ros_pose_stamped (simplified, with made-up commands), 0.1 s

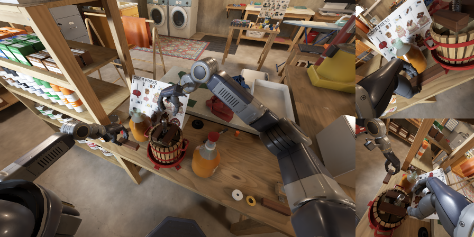R 520 99 1091, -11 8 -99, 45 89 2, 44, tips 14 18 124, 24 76 125, 6 76 126, -10 40 66, -21 39 60. L 461 337 907, -3 -12 -99, -96 27 0, 24, tips 15 -27 124, 23 -66 126, 6 -66 125, -10 -43 56, -22 -42 51. Base. Camera 113 12 1493, 67 8 -74, 12 -99 0
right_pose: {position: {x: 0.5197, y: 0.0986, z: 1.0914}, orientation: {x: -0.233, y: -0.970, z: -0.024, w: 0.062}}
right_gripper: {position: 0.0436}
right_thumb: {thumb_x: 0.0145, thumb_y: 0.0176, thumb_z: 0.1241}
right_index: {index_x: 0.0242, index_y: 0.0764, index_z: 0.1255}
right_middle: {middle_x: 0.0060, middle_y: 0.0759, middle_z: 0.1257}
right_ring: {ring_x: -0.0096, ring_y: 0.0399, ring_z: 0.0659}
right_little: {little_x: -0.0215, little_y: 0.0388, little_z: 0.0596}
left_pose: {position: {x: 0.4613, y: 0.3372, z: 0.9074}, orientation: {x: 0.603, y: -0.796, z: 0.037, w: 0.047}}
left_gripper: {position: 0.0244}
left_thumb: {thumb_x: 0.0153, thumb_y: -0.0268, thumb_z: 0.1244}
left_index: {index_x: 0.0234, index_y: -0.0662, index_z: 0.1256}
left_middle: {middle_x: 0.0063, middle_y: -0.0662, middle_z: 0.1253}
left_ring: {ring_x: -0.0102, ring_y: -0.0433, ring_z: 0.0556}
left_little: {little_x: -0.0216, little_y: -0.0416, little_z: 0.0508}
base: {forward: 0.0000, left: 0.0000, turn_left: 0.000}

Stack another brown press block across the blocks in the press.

right_pose: {position: {x: 0.4935, y: 0.0447, z: 1.1103}, orientation: {x: -0.289, y: -0.955, z: -0.026, w: 0.065}}
right_gripper: {position: 0.0439}
right_thumb: {thumb_x: 0.0146, thumb_y: 0.0173, thumb_z: 0.1241}
right_ring: {ring_x: -0.0096, ring_y: 0.0404, ring_z: 0.0659}
right_little: {little_x: -0.0213, little_y: 0.0388, little_z: 0.0595}
left_pose: {position: {x: 0.4506, y: 0.3044, z: 0.9550}, orientation: {x: 0.600, y: -0.797, z: 0.037, w: 0.048}}
left_gripper: {position: 0.0089}
left_thumb: {thumb_x: 0.0182, thumb_y: -0.0527, thumb_z: 0.1157}
left_index: {index_x: 0.0218, index_y: -0.0527, index_z: 0.1215}
left_middle: {middle_x: 0.0059, middle_y: -0.0539, middle_z: 0.1205}
left_ring: {ring_x: -0.0104, ring_y: -0.0428, ring_z: 0.0556}
left_little: {little_x: -0.0209, little_y: -0.0414, little_z: 0.0512}
base: {forward: 0.0000, left: -0.0001, turn_left: 0.001}
